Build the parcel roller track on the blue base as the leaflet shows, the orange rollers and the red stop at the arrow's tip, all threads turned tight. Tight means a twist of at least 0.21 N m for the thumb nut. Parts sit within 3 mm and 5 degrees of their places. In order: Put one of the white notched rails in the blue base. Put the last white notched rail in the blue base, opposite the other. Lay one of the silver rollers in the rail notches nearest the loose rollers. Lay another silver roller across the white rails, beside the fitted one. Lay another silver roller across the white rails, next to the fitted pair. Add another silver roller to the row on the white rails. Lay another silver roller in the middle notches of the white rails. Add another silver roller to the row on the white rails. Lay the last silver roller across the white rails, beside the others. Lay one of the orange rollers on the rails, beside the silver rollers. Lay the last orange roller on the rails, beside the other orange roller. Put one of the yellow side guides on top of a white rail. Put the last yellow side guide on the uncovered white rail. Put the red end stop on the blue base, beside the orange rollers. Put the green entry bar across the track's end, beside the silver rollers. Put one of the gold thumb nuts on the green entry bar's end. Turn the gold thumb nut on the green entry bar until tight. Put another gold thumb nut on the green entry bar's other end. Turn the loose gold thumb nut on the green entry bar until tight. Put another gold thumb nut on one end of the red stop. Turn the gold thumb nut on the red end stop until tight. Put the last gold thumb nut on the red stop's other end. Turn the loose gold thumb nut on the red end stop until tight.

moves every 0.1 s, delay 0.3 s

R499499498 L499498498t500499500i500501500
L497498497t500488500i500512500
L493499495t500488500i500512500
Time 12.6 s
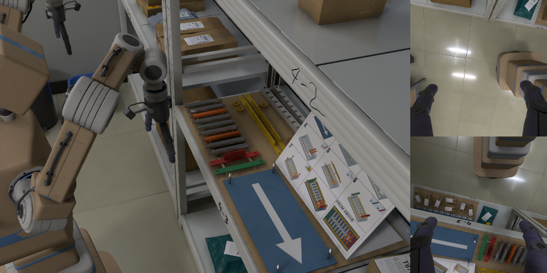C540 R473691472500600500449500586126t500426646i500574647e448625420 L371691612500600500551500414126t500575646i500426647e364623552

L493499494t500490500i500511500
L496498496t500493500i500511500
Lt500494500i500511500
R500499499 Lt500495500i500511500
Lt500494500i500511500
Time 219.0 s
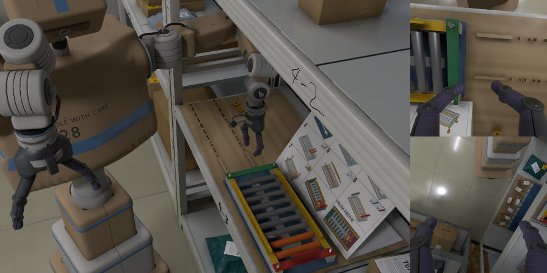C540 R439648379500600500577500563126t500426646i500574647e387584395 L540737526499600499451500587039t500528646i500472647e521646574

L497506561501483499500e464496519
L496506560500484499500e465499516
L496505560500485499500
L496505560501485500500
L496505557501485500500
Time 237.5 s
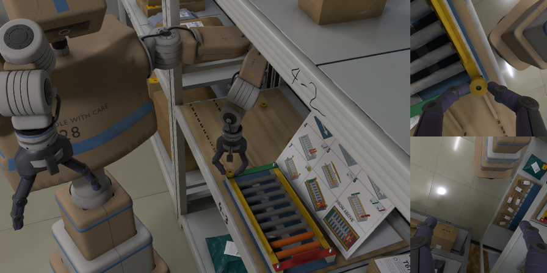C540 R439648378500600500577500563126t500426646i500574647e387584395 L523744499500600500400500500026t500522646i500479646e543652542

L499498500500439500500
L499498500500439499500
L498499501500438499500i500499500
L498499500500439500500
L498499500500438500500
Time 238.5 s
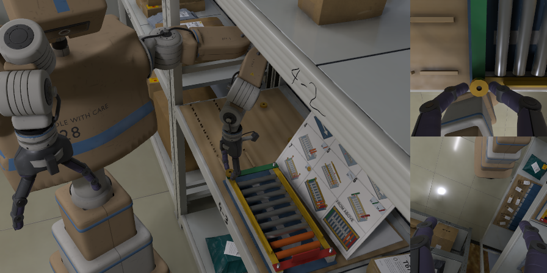C540 R439648378500600500577500563126t500426646i500574647e387584395 L523744499500600500557500418031t500524646i500476646e543652543

L499499501500440500500e501497499
L499499500500439500500
L499498500500439500500
L498498500500439500500
L498498500500439500500
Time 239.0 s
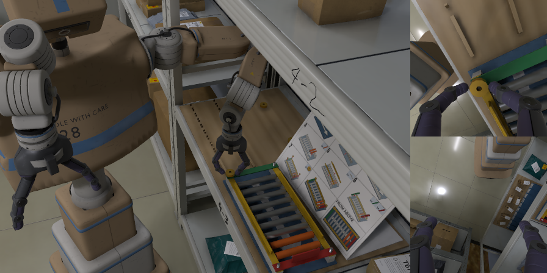C540 R439648378500600500578500563126t500426646i500574647e387584395 L523744499500600500599500514032t500525646i500476646e543651542

L499499500500440500500
L499499501500439500500
L499498501500439500500
L499498500500439500500e501498498
L498498500500440500500
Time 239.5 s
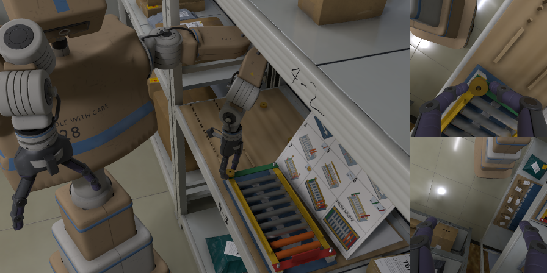C540 R439648378500600500577500563126t500426646i500574647e387584395 L523744499500600500532500595032t500525646i500476646e543652542

L499498500500439500500
L499499500500442500500
L499499500500463500500
L498498500499487500500
hold
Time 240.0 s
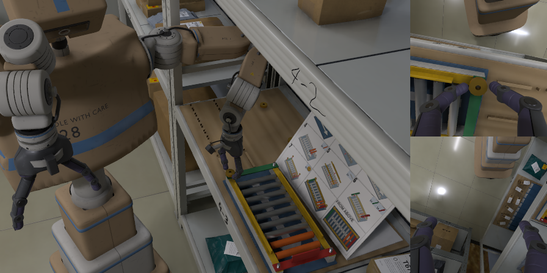C540 R439648378500600500577500563126t500426646i500574647e387584395 L523744499500600501429499571032t500525646i500476646e543652542

L499498500500500499500
hold
hold
L498499500500502500500t500495500i500505500
L498499500500508500500t500493498i500510497
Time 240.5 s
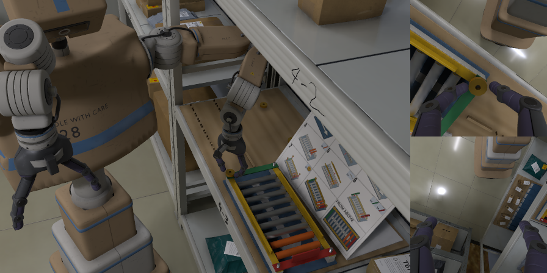C540 R439648378500600500577500563126t500426646i500574647e387584395 L523744499500600500416500554032t500525646i500476646e543652542

L499499501500528500500t500496500i500504500
L499498501500548500500t500494498i500509497
L498498500500558500500t500489496i500517494e501498499
L498499500500561500500t500486495i500521492
L498499500500562500500t500489496i500519493
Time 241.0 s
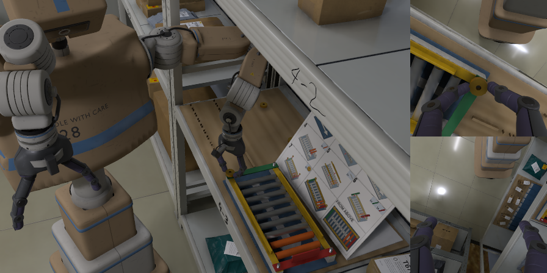C540 R439648378500600500577500563126t500426646i500574647e387584395 L523744499500600500433500575025t500521646i500479646e542652543

L498498501500561500500t500488496
L498498501500562500500t500489496i500517494
L498498501500562500500i500516494e500498497
L498498501501562499500t500490497i500516495
L498498501500562499500t500491497i500515495
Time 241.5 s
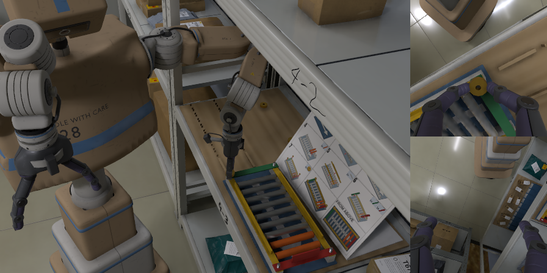C540 R439648378500600500578500563126t500426646i500574647e387584395 L523744499500600500535500594023t500519645i500480646e542652543

L498499501500562500500
L498499502500561500500t500491497i500514495
L498499502501561499500t500492497i500513496
L499499502501562499500i500512496e502498498
L499498502500562500500i500511496
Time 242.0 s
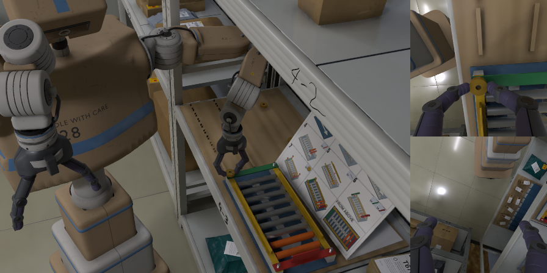C540 R439648378500600500577500563126t500426646i500574647e387584395 L523744499500600499600500510023t500520646i500480646e542652543

L499498502500562500500
L499499501500561499500
L499499501500561499500
L500498501500561500500t500490497i500512496
L500498501500561500500i500513496e500498498
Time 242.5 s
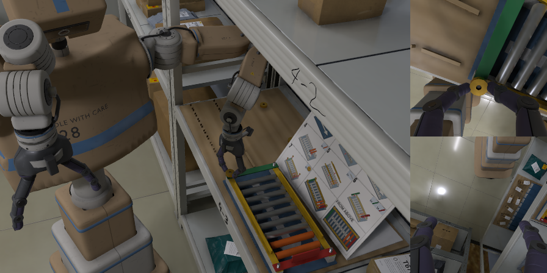C540 R439648378500600500577500563126t500426646i500574647e387584395 L523744499500600499552500414023t500521646i500481646e542652543

L500499501500561499500
L499499500500561499500i500512496
L499498500500561499500t500491497i500511496
L499498500500561500500
L499499500500561500500t500492498i500510497
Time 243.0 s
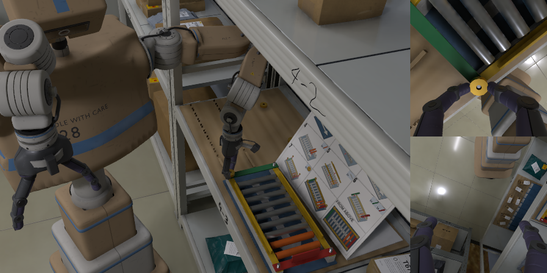C540 R439648378500600500577500563126t500426646i500574647e387584396 L523744499500600500447500416023t500521646i500481646e543652542

L499499500500557500500e501497498
L499498500500537500500
Lt500493498
Lt500494498i500509497
Lt500495498i500508498
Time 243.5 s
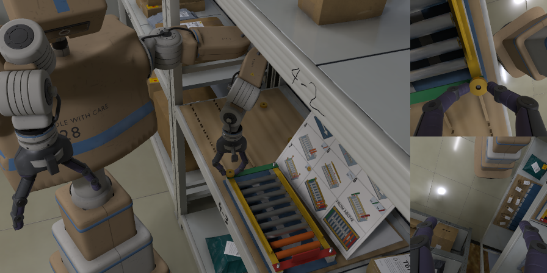C540 R439648378500600500578500563126t500426646i500574647e387584395 L523744499500600500400500504023t500520646i500480646e543651542

Lt500496498i500506498
L499499500500498500500t500498500i500502500
L499499500500493500500t500501500i500499500
L498499500500473499500t500503500i500497500
L498499500500452499500i500497500
L499499500500440500500
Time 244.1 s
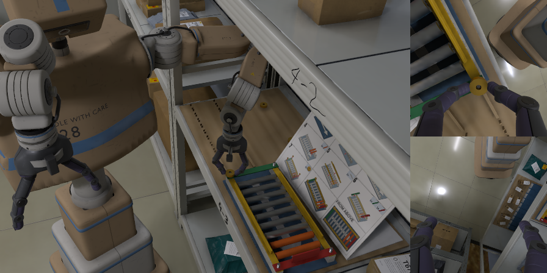C540 R439648378500600500577500563126t500426646i500574647e387584395 L523744499499600500400499508024t500521646i500480646e543651542

L499498501500440500500
L498498501500438500500t500501500
L498499500500438500500
L499499500500438500500e501497498
L499499500500439500500
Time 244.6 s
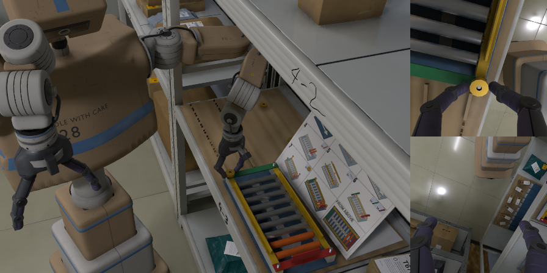C540 R439648378500600500577500563126t500426646i500574647e387584395 L523744499500600500432500426031t500524646i500477647e543652542

L499498500500439499500
L498498501500440500500
L498498500500439500500
L499499500500439500500
L499499500500439500500
